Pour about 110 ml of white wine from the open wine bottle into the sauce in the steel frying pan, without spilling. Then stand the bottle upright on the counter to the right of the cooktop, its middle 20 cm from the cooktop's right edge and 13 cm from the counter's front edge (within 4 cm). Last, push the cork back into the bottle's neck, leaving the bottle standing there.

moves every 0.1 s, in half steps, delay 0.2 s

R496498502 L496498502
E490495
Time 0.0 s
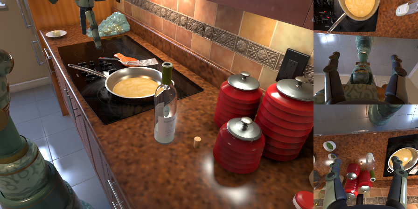C537 R466538367500600500448500585083t500451596i500549597e423503322 L441527439500600500552500415083t500550596i500451597e383497463

E465485
E434472
R496498499 L496500499 E412462
E410461
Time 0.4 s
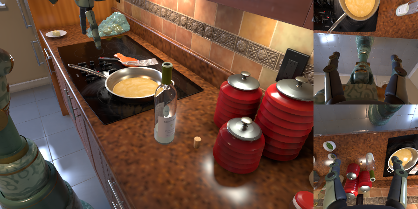C537 R466538367499600500448500585083t500451596i500549597e423503322 L441527440500600500552500415083t500550596i500451597e383497462

E431470
hold
hold
hold
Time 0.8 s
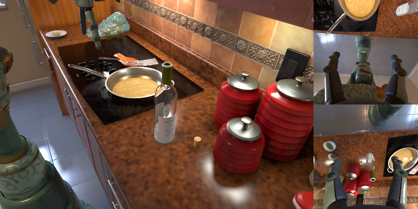C537 R466538367499600500448500585083t500451596i500549597e423503322 L441527439500600500552500415083t500550596i500451597e383497462

hold
hold
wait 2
R500508500507508504500
R506520501516520510500
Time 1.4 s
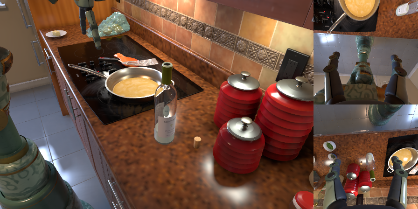C537 R466538367499600500448500585083t500451596i500549597e423503322 L441527439500600500552500415083t500550596i500451597e383497462

R510534502524530518500
R514542501530536521500
R516546502533542524500
R516550504535544525500
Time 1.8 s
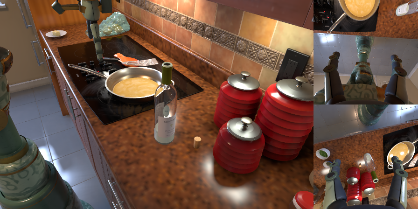C537 R468544368491598515464483592083t500450596i500549597e425507320 L441527439500600500552500415083t500550596i500451597e383497462

R515552506535544525500
R515552506537544525500
R515554506537544525500
R515554506535544525500
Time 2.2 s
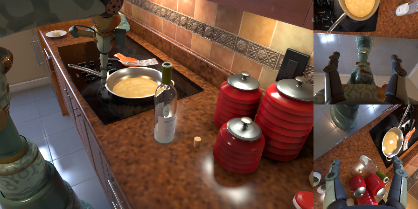C537 R473555369482588544500455589083t500450596i500549597e428518314 L441527439500600500552500415083t500550596i500451597e383497463

R515554506535546527500
R513554507537544527500
R512554509537544525500
R514556511535544525500
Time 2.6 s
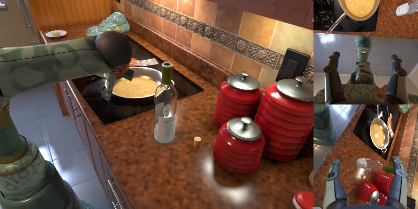C537 R477567371486568572539437567083t500450596i500549597e429532308 L441527439500600500552500415083t500550596i500451597e383497463

R514556511535544525500
R514556511535546525500
R513556513537546525500
R513556515537544525500
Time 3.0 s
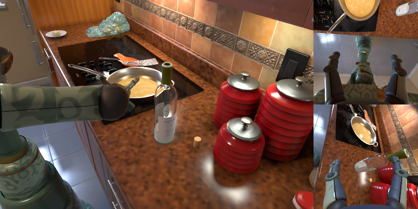C537 R481579374503544590569434530083t500450596i500549597e428537306 L441527439500600500552500415083t500550596i500451597e383497463

R514556518537544527500
R514556520537544527500
R513556522537544525500
R515556524537546525500
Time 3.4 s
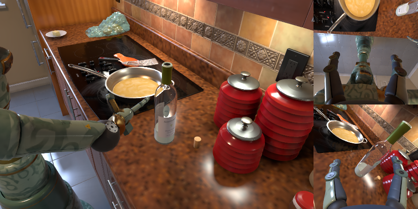C537 R486592377528522594584448487083t500450596i500549597e429546307 L441527439500600500552500415083t500550596i500451597e383497463

R514556526537546527500
R514554528535544525500
R515550530533542524500
R513544530530538521500
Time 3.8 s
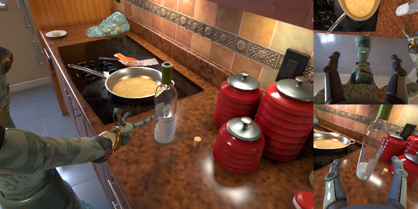C537 R490604382555506583581474448083t500450596i500549597e432559310 L441527439500600500552500415083t500550596i500451597e383497463

R509534525521528515500
R506520518514518510500
R502510511509510506500
R499502506503506503500
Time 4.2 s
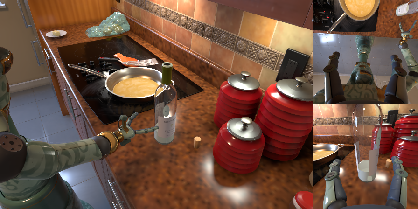C537 R493613388574500568568496426083t500450596i500549597e432574317 L441527439500600500552500415083t500550596i500451597e383497463

hold
hold
hold
hold
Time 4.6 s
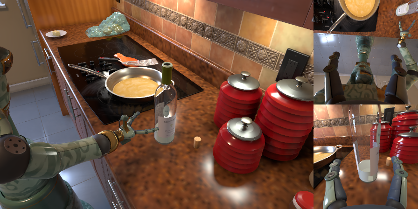C537 R493614389576500565565500424083t500450596i500549597e432577318 L441527439500600500552500415083t500550596i500451597e383497463

hold
R496496501
R494496501
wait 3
R510498511
R524496522
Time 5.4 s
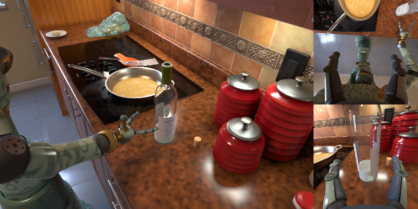C537 R493614389576500565565500424083t500450596i500549597e432577318 L441527439500600500552500415083t500550596i500451597e383497463

R535496533
R542496541
R544496541
R541496536
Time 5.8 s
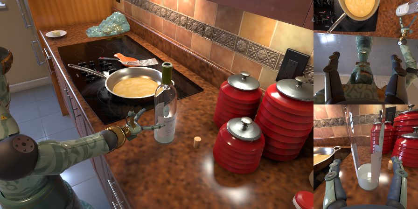C537 R499614394576500565565500424083t500450596i500549597e434580322 L441527439500600500552500415083t500550596i500451597e383497463

R530498528
R520498519
R510496511
hold
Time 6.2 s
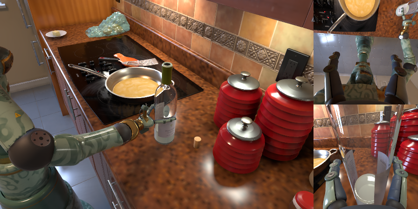C537 R508614401576500565565500424083t500450596i500549597e437584331 L441527439500600500552500415083t500550596i500451597e383497462

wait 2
Rt500505500i500495500
hold
Rt500505500
Rt500504500i500496500
Rt500504500i500496500
Ri500496500
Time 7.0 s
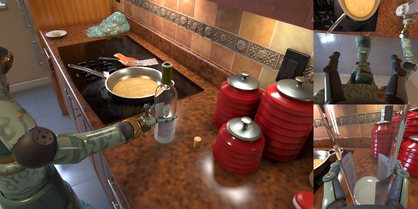C537 R509614402576500565565500424078t500455597i500544597e438585332 L441527439500600500552500415083t500550596i500451597e383497462

Rt500503500i500501500
hold
Rt500502500
Rt500502500
Rt500503500
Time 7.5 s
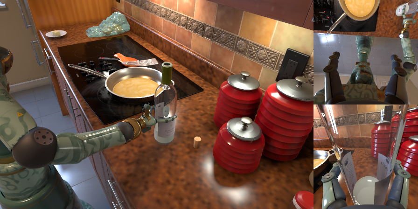C537 R509614402576500565565500424072t500461597i500543597e438585332 L441527439500600500552500415083t500550596i500451597e383497463

hold
Rt500514500i500475501
Rt500531495i500450490
Rt500543486i500437473
Ri500439474
R495486503t500544484i500440472
R495468505497500497500t500543484
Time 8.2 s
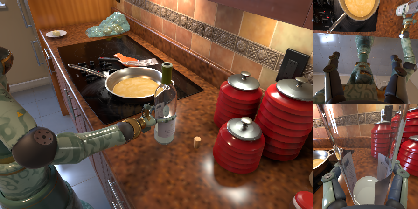C537 R509614402576500565565500424065t500464597i500540597e438585332 L441527439500600500552500415083t500550596i500451597e383497462

R495450511492502492500
R493446519483502486500
R494454527476502482500
R493468529472504479500
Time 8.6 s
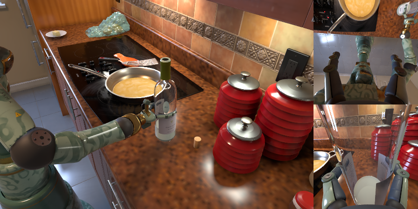C537 R509609403577500564564496424065t500464597i500540597e438584331 L442527439500600500552500415083t500550596i500451597e383497463

R493482531470504479500
R491492529468502478500
R491498529468502478500
R491502529470504479500
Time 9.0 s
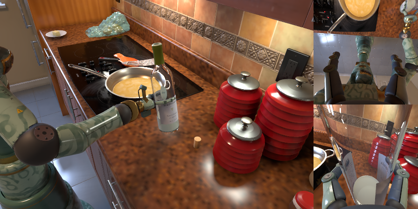C537 R508602409578502562560472425065t500464597i500540597e441582332 L441527439500600500552500415083t500550596i500451597e383497463

R492506527471504477500
R492510527471504477500
R490512526470504479500
R490514526470502479500
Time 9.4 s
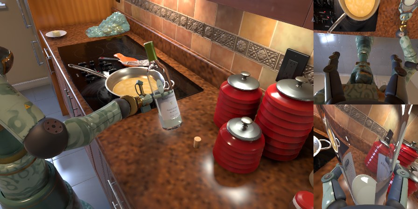C537 R507604415580503560552446433065t500464596i500540597e443582337 L441527439500600500552500415083t500550596i500451597e383497463

R492516527470502479500e509506533
R492518527470504479500e508506535
R490520524470504479500e504510534
R490520524470504479500e502512535
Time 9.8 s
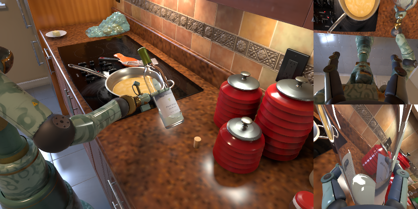C537 R506608421582503558540426446065t500463596i500539597e444584343 L441527439500600500552500415083t500550596i500451597e383497463

R490522524470504479500e501512537
R490524524470502479500
R491524522472502481500
R491522520474504481500t500544485i500442473
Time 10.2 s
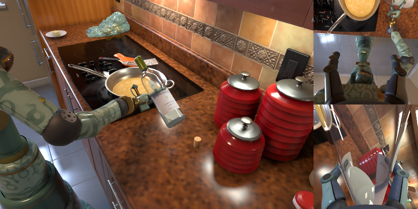C537 R504613426584502554525410464065t500463596i500539597e444586350 L441527439500600500552500415083t500550596i500451597e383497463

R492518517479504485500
R493512513484502488500
R494506507490500491500
R496500501495500497500
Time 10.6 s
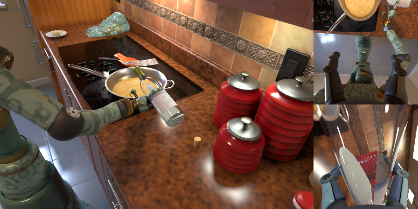C537 R503619431585500552512403481065t500462596i500538597e443589357 L441527439500600500552500415083t500550596i500451597e383497462

hold
hold
hold
R498478500489500493500
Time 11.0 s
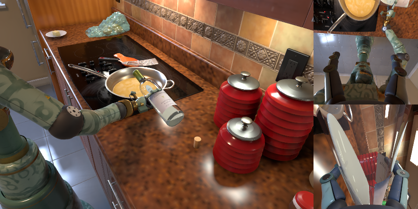C537 R503620431585500552509402485065t500462596i500538597e443590358 L441527439500600500552500415083t500550596i500451597e383497462

R501458496478500487500
R499452496475500484500
R497454497475500486500
R498454501475500486500t500546483i500442468
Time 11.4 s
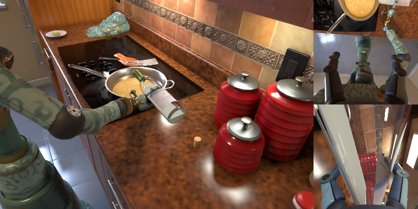C537 R503616431585500552505400492065t500462596i500538597e444588356 L441527439500600500552500415083t500550596i500451597e383497462

R495458503478500487500
R495470503486500490500
R496484501493500494500
R498490501497500497500
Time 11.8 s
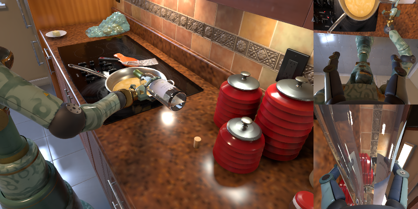C537 R503607431585500552494401510065t500461595i500538597e447583353 L441527439500600500552500415083t500550596i500451597e383497462

R498492501
R496492501498500500500
R496492501
R496492501499500498500
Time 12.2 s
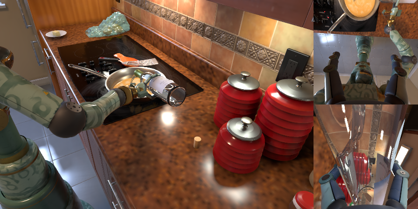C537 R503606431585500552492401514065t500461595i500537597e448583353 L441527439500600500552500415083t500550596i500451597e383497462

R496492501499500498500
R496492501498500500500
R498494500498500500500
R498494500
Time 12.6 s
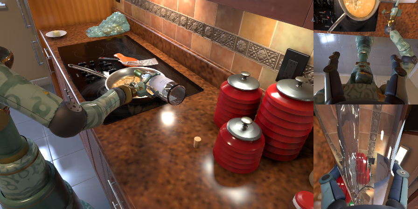C537 R503605431585500552491402515065t500461595i500537597e448582352 L441527439500600500552500415083t500550596i500451597e383497462

R496492501497500497500
R496492501
hold
R496494501498500500500
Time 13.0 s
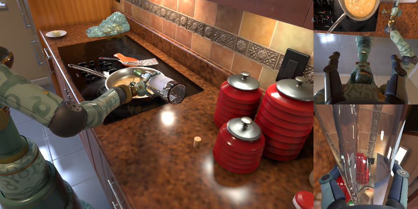C537 R503604431585500552490402516065t500461595i500537597e448582352 L441527439500600500552500415083t500550596i500451597e383497462

R496492501
hold
R498494501499500498500
R498494501
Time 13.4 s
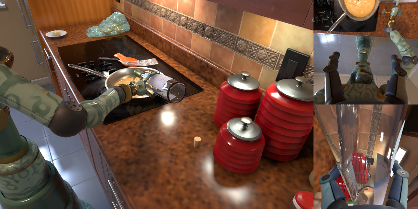C537 R503604431585500552490402517065t500461595i500537597e448581352 L441527439500600500552500415083t500550596i500451597e383497462

R496494501498500500500e505492505
R496494501
R496494501
R496494501
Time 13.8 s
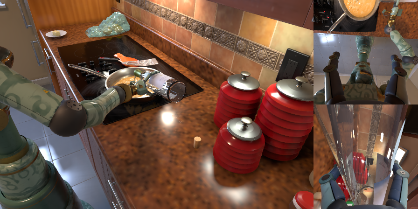C537 R503603432585500552489402518065t500461595i500537597e448581352 L441527439500600500552500415083t500550596i500451597e383496462

R496494499499500498500
hold
R498498501500500500500
R498504500503500503500
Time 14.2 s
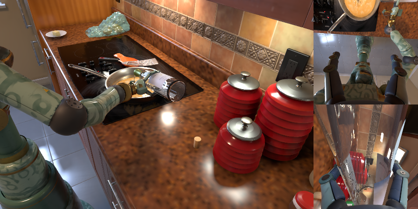C537 R503603432585500552488402519065t500461595i500537597e449580352 L441527439500600500552500415083t500550596i500451597e383496462

R499514498509500506500
R499528498518500510500
R497536495525500516500
R495518486526496521500
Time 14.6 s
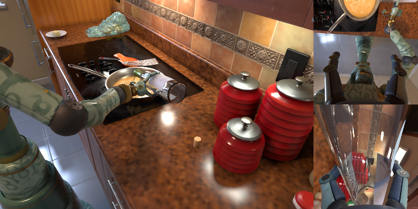C537 R503605431585500552491402516065t500461595i500537597e448581353 L441527439500600500552500415083t500550596i500451597e383496462

R495492476526494522500
R494480472527494523500
R493480470527494523500
R493482470525494524500
